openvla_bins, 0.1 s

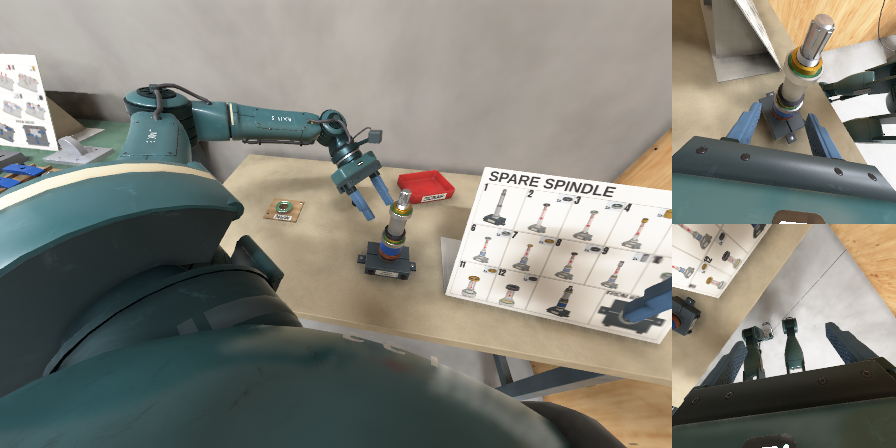R 365 123 209, 0 69 72, 69 52 -50, 110. L 99 -39 522, 54 83 11, -69 52 -50, 62. Base. Head 46 46. Camera 510, 0 -69 -72

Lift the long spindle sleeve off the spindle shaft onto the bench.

128 128 128 128 128 128 255 129 128 126 126 132 131 144 128 128 128 128 128
